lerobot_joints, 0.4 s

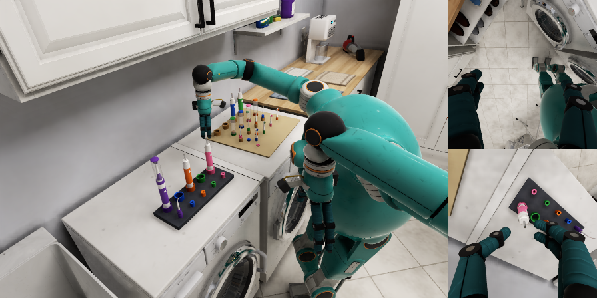R joints 97 71 -60 101 -78 99 145, 476 -237 223, 4 3 -100, 3 100 3, 38, tips 0 -28 145, 12 27 147, -12 27 146. L joints 70 112 -20 136 -49 100 -34, 246 312 277, 0 1 -100, 0 -100 -1, 126, tips 0 75 145, 12 -74 147, -12 -74 147. Torso joints 465. Base. Camera 446 726 772, -3 -83 -55, -99 8 -7
{"right_j1.pos": 96.5, "right_j2.pos": 71.5, "right_j3.pos": -60.2, "right_j4.pos": 101.1, "right_j5.pos": -78.4, "right_j6.pos": 99.0, "right_j7.pos": 145.0, "right_grip.pos": 30, "right_thumb_x.pos": 0.0, "right_thumb_y.pos": -28.0, "right_thumb_z.pos": 145.3, "right_index_x.pos": 11.5, "right_index_y.pos": 27.1, "right_index_z.pos": 146.7, "right_middle_x.pos": -11.5, "right_middle_y.pos": 27.4, "right_middle_z.pos": 146.3, "left_j1.pos": 70.0, "left_j2.pos": 112.0, "left_j3.pos": -20.1, "left_j4.pos": 135.8, "left_j5.pos": -49.4, "left_j6.pos": 100.0, "left_j7.pos": -34.2, "left_grip.pos": 100, "left_thumb_x.pos": 0.0, "left_thumb_y.pos": 75.1, "left_thumb_z.pos": 145.4, "left_index_x.pos": 11.5, "left_index_y.pos": -74.1, "left_index_z.pos": 146.5, "left_middle_x.pos": -11.5, "left_middle_y.pos": -74.1, "left_middle_z.pos": 146.5, "t1.pos": 465.0, "forward.pos": 0.0, "left.pos": 0.0, "turn_left.pos": 0.0}

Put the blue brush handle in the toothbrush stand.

{"right_j1.pos": 94.5, "right_j2.pos": 82.1, "right_j3.pos": -57.0, "right_j4.pos": 103.8, "right_j5.pos": -75.3, "right_j6.pos": 100.5, "right_j7.pos": 136.8, "right_grip.pos": 30, "right_thumb_x.pos": 0.0, "right_thumb_y.pos": -27.6, "right_thumb_z.pos": 145.3, "right_index_x.pos": 11.5, "right_index_y.pos": 27.2, "right_index_z.pos": 146.6, "right_middle_x.pos": -11.5, "right_middle_y.pos": 27.5, "right_middle_z.pos": 146.2, "left_j1.pos": 70.0, "left_j2.pos": 112.1, "left_j3.pos": -20.1, "left_j4.pos": 135.9, "left_j5.pos": -49.3, "left_j6.pos": 99.9, "left_j7.pos": -34.2, "left_grip.pos": 100, "left_thumb_x.pos": 0.0, "left_thumb_y.pos": 75.2, "left_thumb_z.pos": 145.4, "left_index_x.pos": 11.5, "left_index_y.pos": -74.1, "left_index_z.pos": 146.5, "left_middle_x.pos": -11.5, "left_middle_y.pos": -74.1, "left_middle_z.pos": 146.5, "t1.pos": 464.9, "forward.pos": -0.1, "left.pos": 0.0, "turn_left.pos": 0.0}
